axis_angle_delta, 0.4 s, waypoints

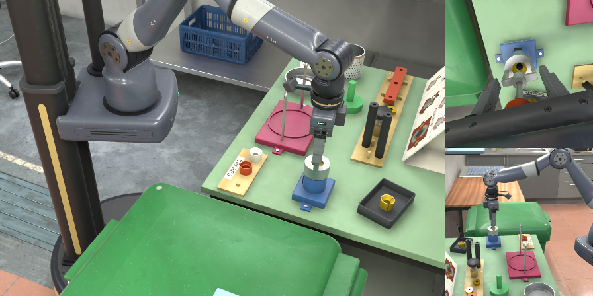R 548 -317 990, 0 0 -100, 20 98 0, 67. Base. Camera 387 -1291 1768, -4 78 -63, 100 6 0

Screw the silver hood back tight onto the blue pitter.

position: 0.0 0.0 0.0; rotation: 0.02 0.02 -1.00 5.8; gripper: 4.5
base: 0.0 0.0 0.0
